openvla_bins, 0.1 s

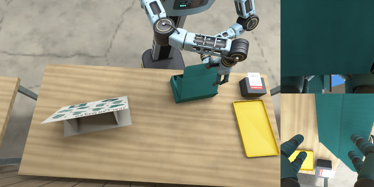R 378 -96 868, -1 32 95, -17 -93 32, 83, tips 19 -50 131, 19 50 131, -19 50 131, -19 -50 131. L 456 -92 1040, 28 93 -26, 96 -25 15, 0, tips 18 9 130, 19 -4 129, -19 -7 130, -19 6 130. Base. Camera 1857, 0 -32 -95

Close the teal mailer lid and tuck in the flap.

124 122 135 128 129 126 191 128 128 128 128 128 128 128 128 128 128 128 128 128 128 128 128 128 128 0 128 126 126 128 131 124 127 133 124 128 124 123 128 128 128
